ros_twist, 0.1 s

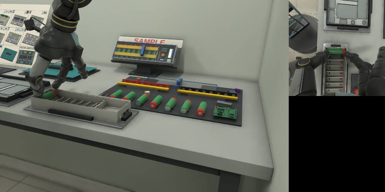R 478 174 58, -27 32 -91, 70 72 4, 43, tips 0 -34 176, 30 123 158, 0 32 178, -30 123 158. Base. Camera 467 -522 269, 37 86 -34, 92 -39 2

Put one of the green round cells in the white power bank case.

twist: {linear: {x: -0.001, y: -0.004, z: 0.019}, angular: {x: -0.06, y: -0.02, z: 0.00}}
gripper: {position: 0.045}
thumb: {thumb_x: 0.000, thumb_y: 0.000, thumb_z: 0.000}
index: {index_x: 0.000, index_y: 0.000, index_z: 0.000}
middle: {middle_x: 0.000, middle_y: 0.000, middle_z: 0.000}
ring: {ring_x: 0.000, ring_y: 0.000, ring_z: 0.000}
cmd_vel: {linear: {x: 0.000, y: 0.000}, angular: {z: 0.00}}
